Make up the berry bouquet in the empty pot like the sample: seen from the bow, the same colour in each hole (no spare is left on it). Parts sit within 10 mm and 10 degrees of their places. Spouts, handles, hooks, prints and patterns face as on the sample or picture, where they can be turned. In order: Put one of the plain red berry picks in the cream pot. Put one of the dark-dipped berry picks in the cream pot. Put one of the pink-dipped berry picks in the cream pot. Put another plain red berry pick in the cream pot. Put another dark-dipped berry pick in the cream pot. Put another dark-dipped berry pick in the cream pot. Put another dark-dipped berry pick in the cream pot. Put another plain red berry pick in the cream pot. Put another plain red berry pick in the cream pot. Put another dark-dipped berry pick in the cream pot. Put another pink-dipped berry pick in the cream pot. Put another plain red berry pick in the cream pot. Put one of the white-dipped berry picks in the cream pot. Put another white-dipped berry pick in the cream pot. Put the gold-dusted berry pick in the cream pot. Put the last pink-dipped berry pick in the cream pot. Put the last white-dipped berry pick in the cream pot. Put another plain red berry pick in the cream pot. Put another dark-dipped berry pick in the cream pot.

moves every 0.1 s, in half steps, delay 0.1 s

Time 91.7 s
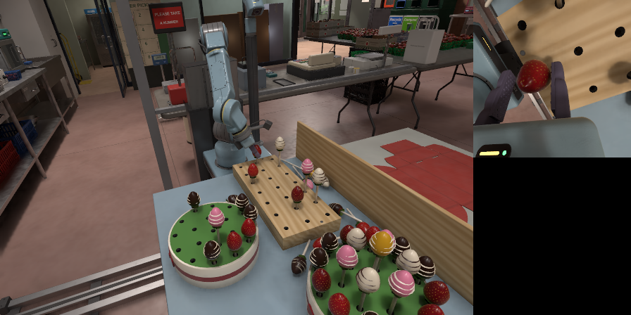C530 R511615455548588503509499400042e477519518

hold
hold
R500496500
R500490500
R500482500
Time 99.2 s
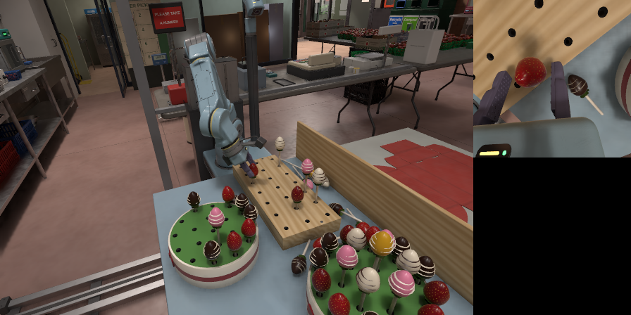C530 R503613422548588492483500401053e465526496

R504508508
R502502505
hold
hold
R500500500500500500479
hold
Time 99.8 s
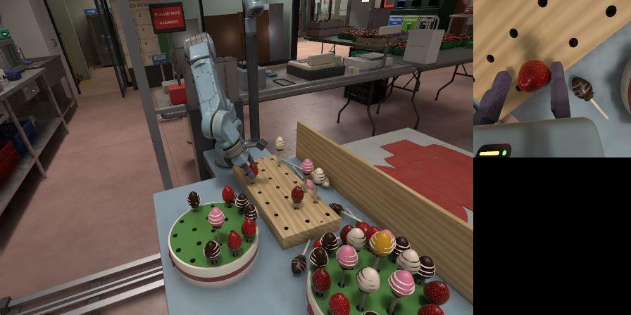C530 R504615423548588492483500401053e465526496

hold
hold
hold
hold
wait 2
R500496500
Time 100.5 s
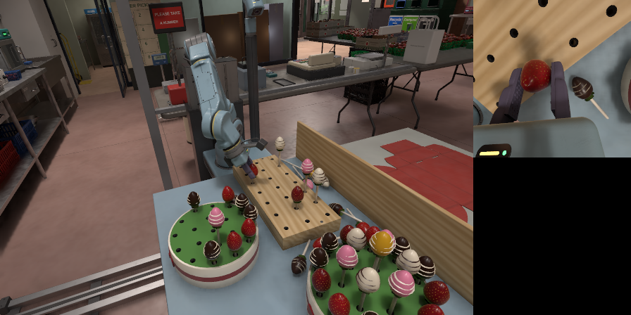C530 R504615423548588492483500401033e465526496

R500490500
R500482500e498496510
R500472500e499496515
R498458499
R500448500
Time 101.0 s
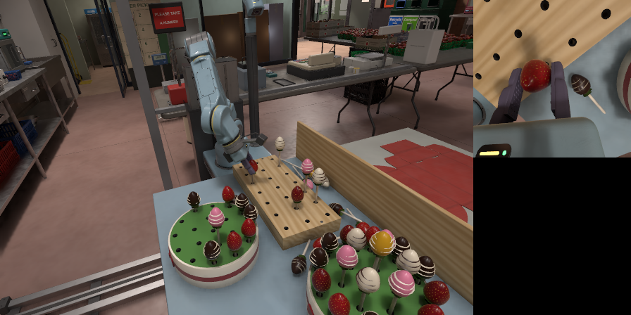C530 R504610423548588492483500401034e466526498

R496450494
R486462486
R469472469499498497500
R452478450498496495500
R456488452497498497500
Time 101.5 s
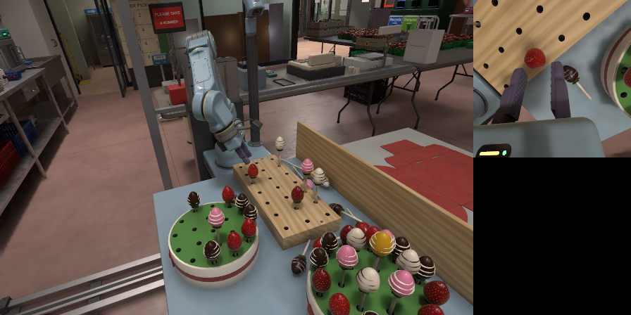C530 R499599418549587492484499401032e466525500

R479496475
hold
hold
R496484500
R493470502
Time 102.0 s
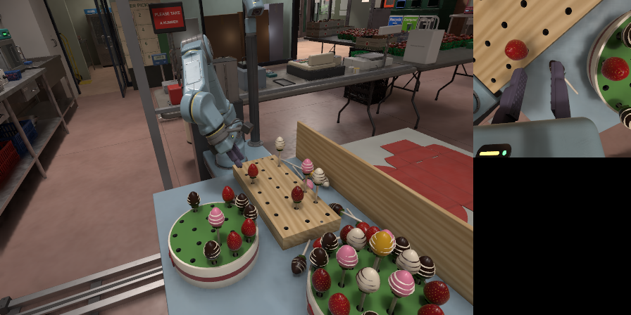C530 R494597413549586491485499401032e463527496

R492468505
R494478511502500501518
R499504521
R506530530501502503500
R513548535
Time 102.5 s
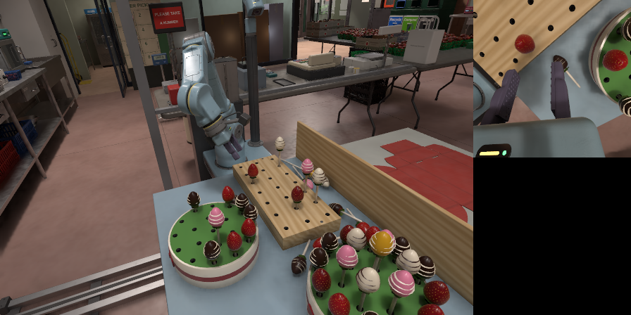C530 R493594417549587491484499401048e464525499

R518556532501502503500
R516548521501502503500
R514532509
R508518503
hold
